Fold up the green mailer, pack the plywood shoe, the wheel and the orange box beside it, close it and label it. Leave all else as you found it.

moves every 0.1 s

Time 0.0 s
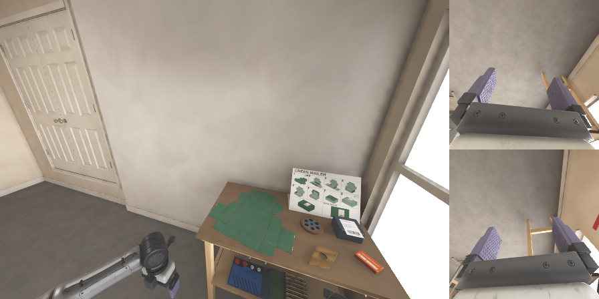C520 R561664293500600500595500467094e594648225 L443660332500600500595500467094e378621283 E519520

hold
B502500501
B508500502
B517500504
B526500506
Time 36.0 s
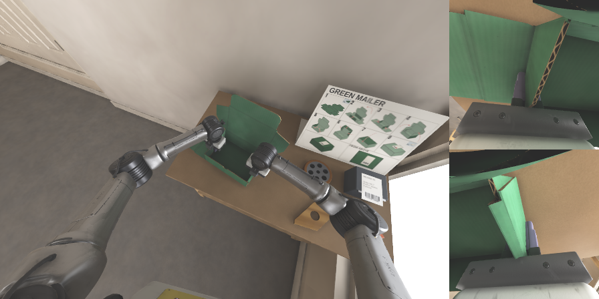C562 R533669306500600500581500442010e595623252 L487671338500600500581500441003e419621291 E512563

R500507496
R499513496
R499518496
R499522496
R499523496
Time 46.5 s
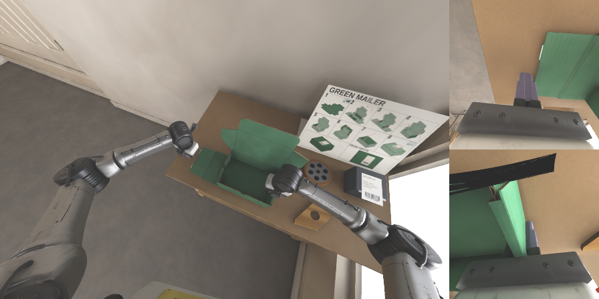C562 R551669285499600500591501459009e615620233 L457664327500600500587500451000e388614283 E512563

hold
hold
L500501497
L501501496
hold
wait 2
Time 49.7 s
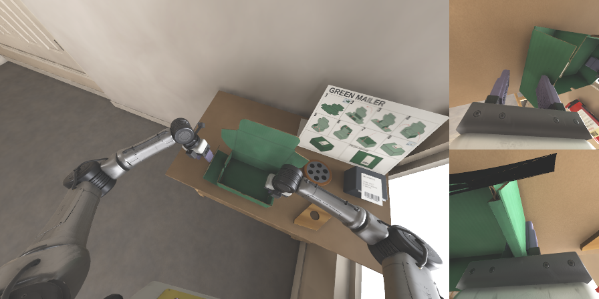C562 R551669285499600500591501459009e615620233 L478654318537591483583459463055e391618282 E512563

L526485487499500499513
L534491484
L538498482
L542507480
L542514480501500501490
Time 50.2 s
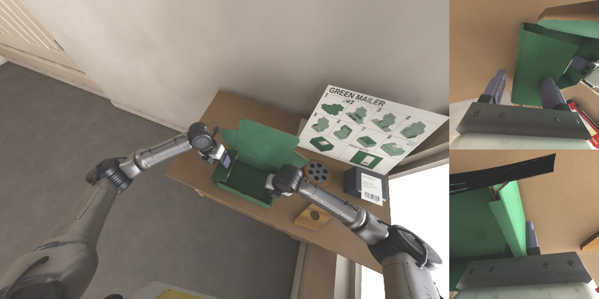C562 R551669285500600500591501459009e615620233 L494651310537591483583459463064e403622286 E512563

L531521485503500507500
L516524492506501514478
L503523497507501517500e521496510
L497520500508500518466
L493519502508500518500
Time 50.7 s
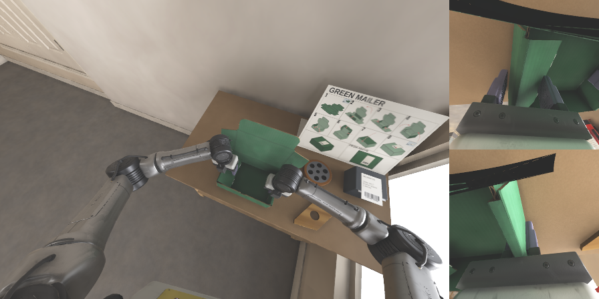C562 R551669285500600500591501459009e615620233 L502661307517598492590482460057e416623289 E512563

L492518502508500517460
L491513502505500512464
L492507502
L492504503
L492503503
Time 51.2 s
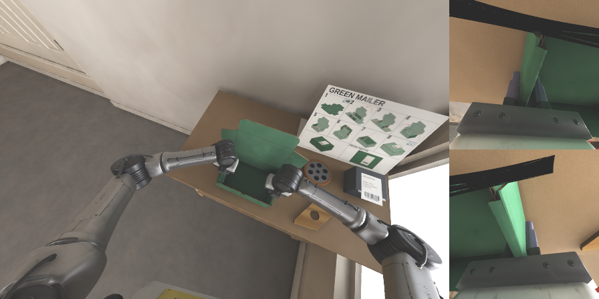C562 R551669285499600500591501459009e615620233 L499667308500600500591500459017e419623291 E512563

hold
L496502501500500500495
L496502501500500500492
hold
hold
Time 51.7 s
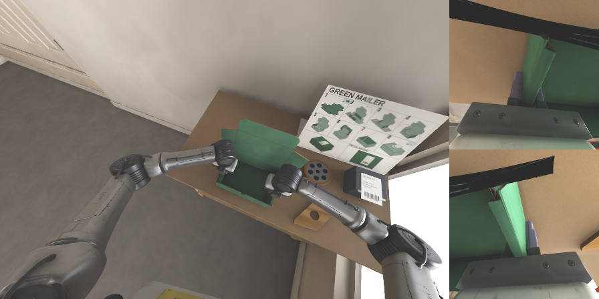C562 R551669285499600500591501459009e615620233 L499667308500600500591499459011e418623290 E512563

hold
L498503500
L499508500
L499514499
L499519499
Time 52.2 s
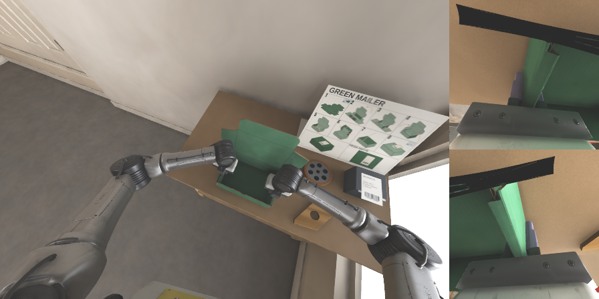C562 R551669285499600500591501459009e615620233 L499668309500600500591500459009e419623290 E512563

L499519498
L499518498499500499503
L499517498499500500497
L499517498
L499513498499500500497
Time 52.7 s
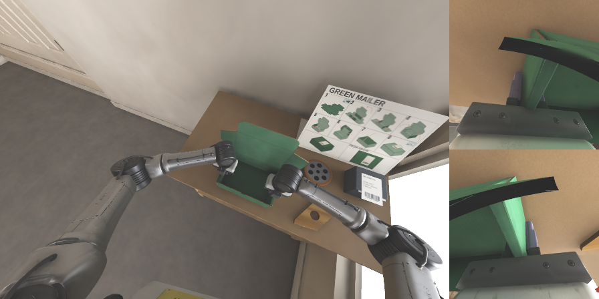C562 R551669285499600500591501459009e615620233 L499669309500600500591500459012e419624290 E512563

L498505499
L498502499
hold
hold
R499500499 L499500499500500500500
hold
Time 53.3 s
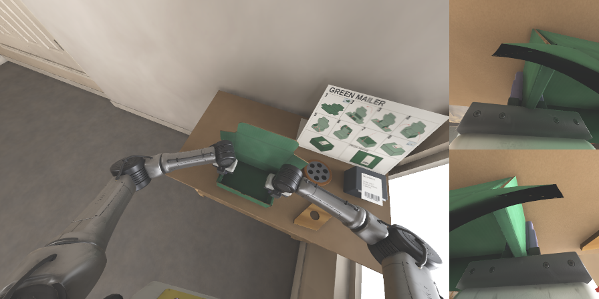C562 R551669284500600500591500459009e615620233 L498669308500600500591500459010e419623290 E512563

hold
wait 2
R501502501 L501502500
R502504501 L501503501
R502504501
R502504501500499499500
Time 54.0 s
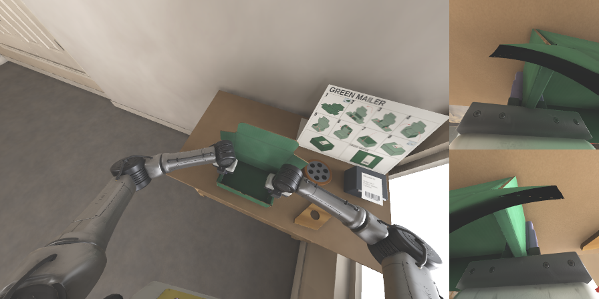C562 R551669285500600500591501459009e615620233 L498669309500600500591500459009e419623290 E512563

hold
hold
R500500500500500500500 L500500500
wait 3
R501500500500500500517 L501500500500500500517
hold
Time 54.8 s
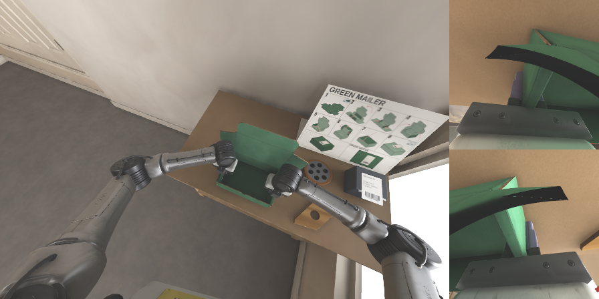C562 R551669285500600500591500459009e615620234 L498669309500600500591500459009e419623290 E512563

hold
hold
hold
hold
R500499500 L500500500
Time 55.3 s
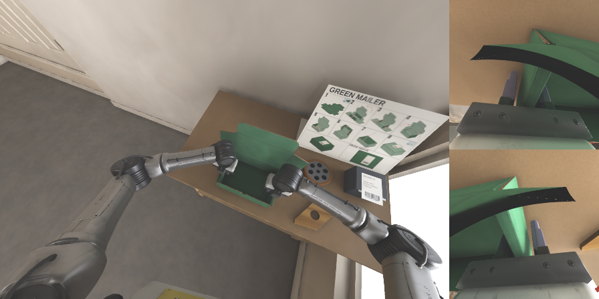C562 R551669285500600500591500459026e615619233 L499669309500600500591500459026e419623290 E512563

R500484500 L500485500
R501464501 L500465500
R501450502 L500449502
R501448501 L500447502e500475516
R500463500 L500463500e500478514
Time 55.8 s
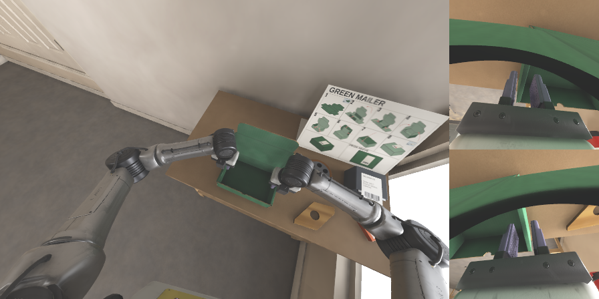C562 R551649285500600501591500459026e617614237 L499649309500600500591500459026e419617295 E512563

R500484499 L500484499
hold
hold
hold
hold
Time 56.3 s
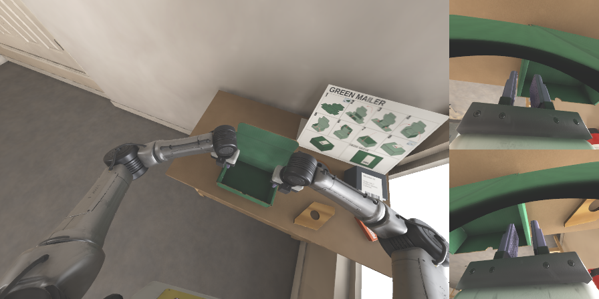C562 R551647285500600500591500459026e617612238 L499647309500600500591500459026e419614296 E512563

R500501501 L500501501
R500501502 L500501501
hold
L500500501
hold
hold
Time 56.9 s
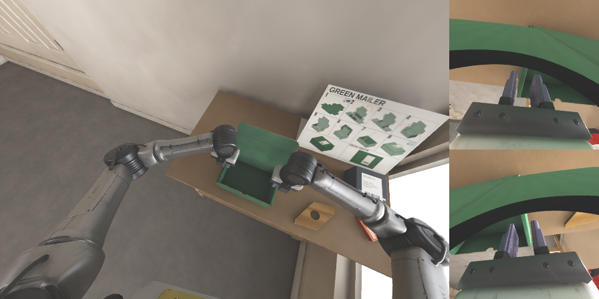C562 R551647285500600500591500459026e617612238 L499647309500600500591500459026e419614296 E512563

B498500498
B489502492
B474505483
B459509473
L498502494 B448510464
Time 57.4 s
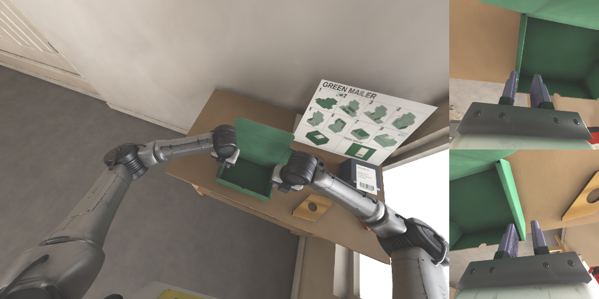C562 R551647286500600500591500459026e617612238 L499647309500600500591500459026e419614296 E512563

B442510459
B440509459
B443506461
B450503466
B462502474
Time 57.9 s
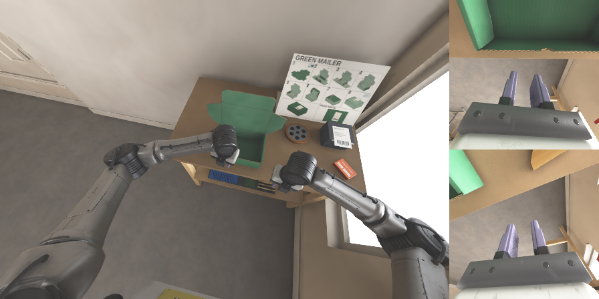C563 R551647285500600500591500459026e617612235 L498647309500600500591500459026e419613295 E512563

B478501485
hold
hold
hold
hold
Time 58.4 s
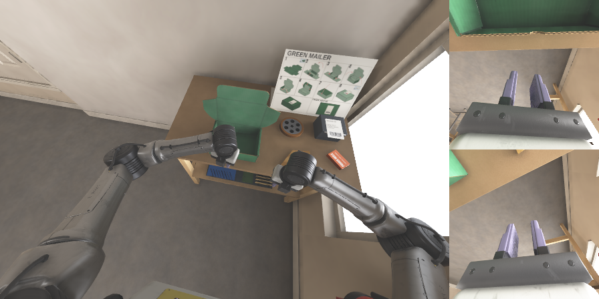C562 R551647285500600500591500459026e617612238 L498647309500600500591500459026e419614296 E512563

hold
hold
hold
hold
hold
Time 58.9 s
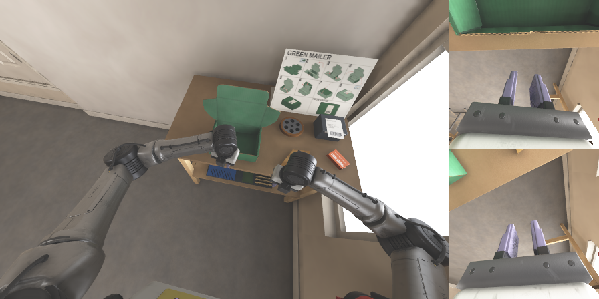C562 R551647285500600500591500459026e617612238 L498647309500600500591500459026e419614296 E512563

R515502516500505500540 L485493514502510495514
R531504534500510500540 L471486530505519490500
R539505544500513500540 L461481540507524488500
R539505543500512500540 L462481538507524488500
R540505541500512500540 L463483536506524488500
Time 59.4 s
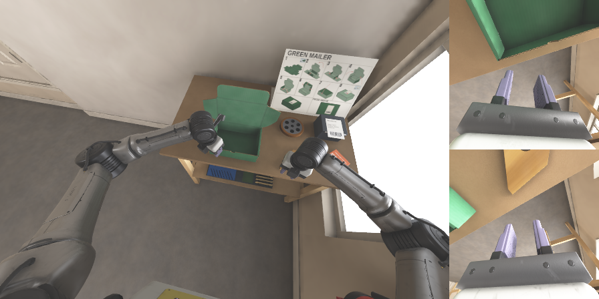C562 R565649300500600499584500446038e618610238 L485640323516599505574491433040e401607294 E512563

R540505541501513500540 L464483535506524488500
R539507542501513500540 L463482536507524488500
R536510541501512499538 L463481536507525488500
R527523530500508499500 L464482536507525488500
R516534517500505500500 L467482537507524488500
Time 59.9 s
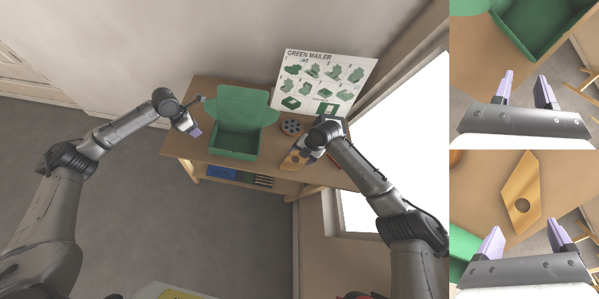C562 R583653318500600500572500430078e615609244 L468632339537593504541488409040e385600289 E512563

R506527506e494506502 L476483539506524488500
R501512502 L489484542506524488500
R501500502501500499500 L506485545506523489500
L518487545506521490500
L525489543506519491500
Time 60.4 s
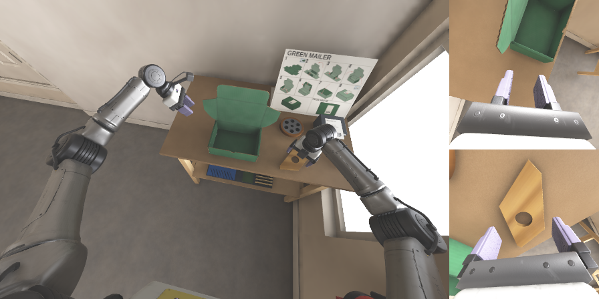C562 R586662321500600500570500428094e613610245 L463623363557582492495494400040e396597297 E512563

L525491540505516492500
L518494526503511495500
L509497510
L502501501501501501500
L500501499
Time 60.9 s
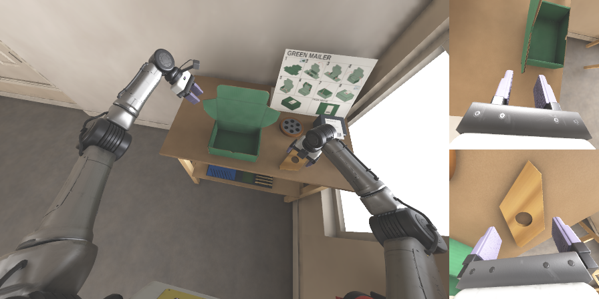C562 R586661321500600500570500428094e613610245 L470620374562577486478500402040e413592304 E512563

hold
hold
hold
R500500500
hold
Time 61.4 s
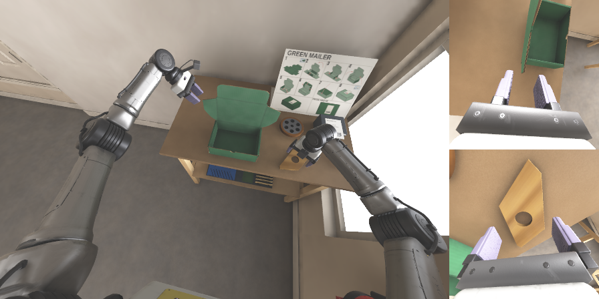C562 R586662321500600500570500428094e613610245 L470620374561578487478500402040e413592304 E512563

hold
hold
R500513499500498500500
R501525498500496500500
R500528498
R500520499
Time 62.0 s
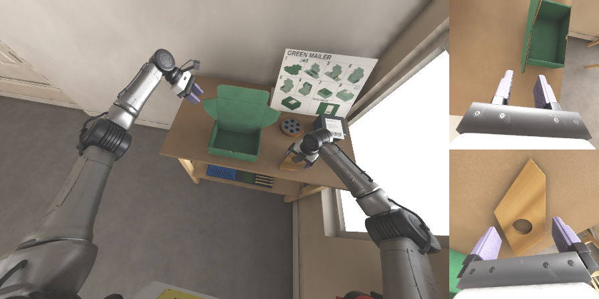C562 R586669321500600500572500431094e612613244 L470620374561578486478500402040e413592304 E512563

R500511500
hold
hold
R500500500500500500474
hold
hold
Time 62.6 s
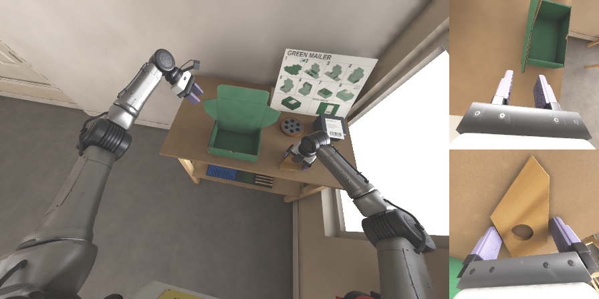C562 R586672321500600500572500431094e611614244 L470620374561578487478500402040e413592304 E512563

hold
hold
hold
R500498500
R500490500
R500481501
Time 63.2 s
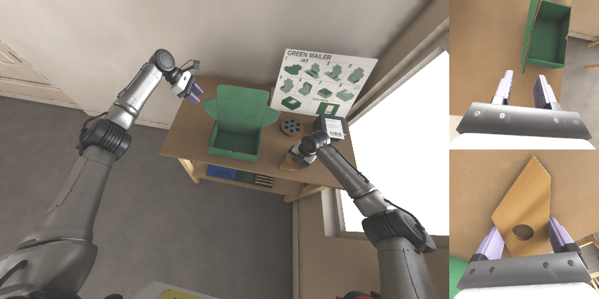C562 R586671321500600500572500431080e611614244 L470620374561578487478500402040e413592304 E512563

R501475501
R501477500
R500485499
hold
hold
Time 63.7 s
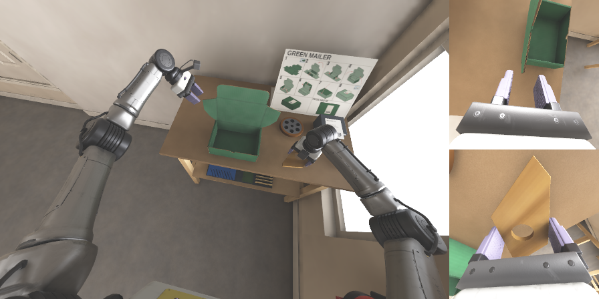C562 R586662321500600500572500431080e613611244 L470620374561578487478500402040e413592304 E512563

hold
hold
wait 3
R498475501
R493453502500502500500e507481506
R476455509501510500500
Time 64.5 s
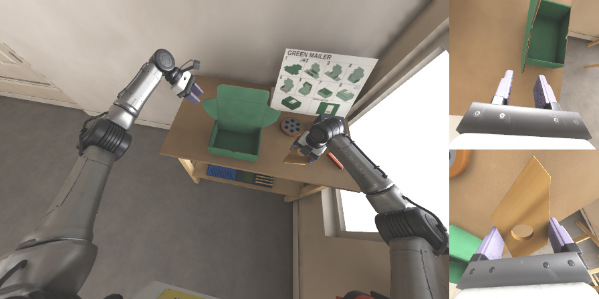C562 R585653321500600500572500430080e615607245 L470620374561578486478500402040e413592304 E512563

R457476514500518500500
R441492517500522500500
R438497519500523500500
R440499519500523500500
R441499519500524500500e455505529
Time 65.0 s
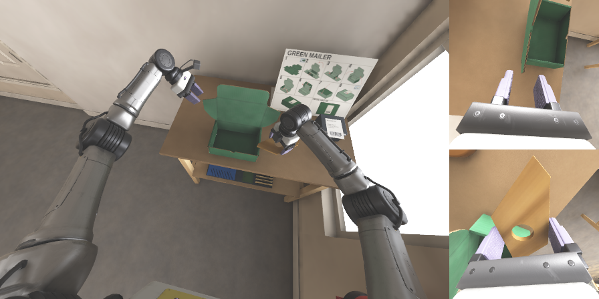C562 R558646330500600500542499409080e598609260 L470620374561578487478500402040e413592304 E512563

R440500519501524500500e454502527
R439500519501524500500e451501525
R440500518500523501500e448500523
R440501518500523501500e445498521
R442504518501523500500e444495518
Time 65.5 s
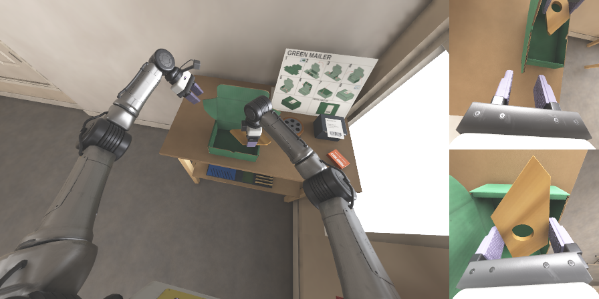C562 R527646340500600499500499400080e572609272 L470620374561578487478500402040e413592304 E512563

R447510517501521500500
R465524511501514500500
R484538505500507500500
R498546500
R501545500
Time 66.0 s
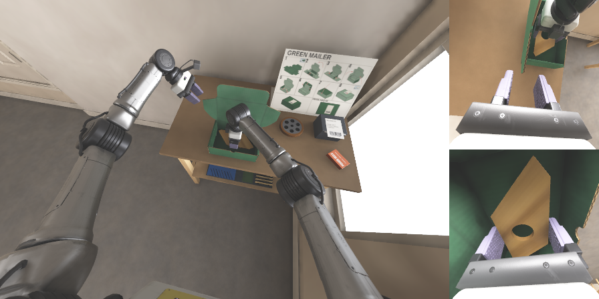C562 R512662345500600499478500402080e553611275 L470620374561578486478500402040e413592304 E512563

R501535500
R500524500501500500512
R501512500
hold
hold
